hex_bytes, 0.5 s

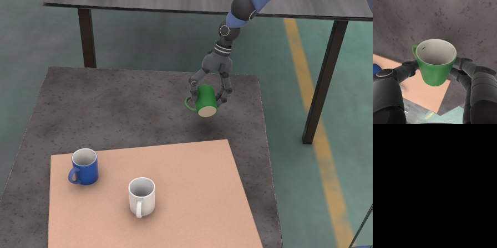R 120 1171 1411, -25 92 -29, 93 32 20, 69, tips 0 -45 176, 15 46 178, -15 46 178. Camera 1271, 3 68 73, 100 -4 0

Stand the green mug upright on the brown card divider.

5A45B682A90DA3E431A3F800800800800800800800800800
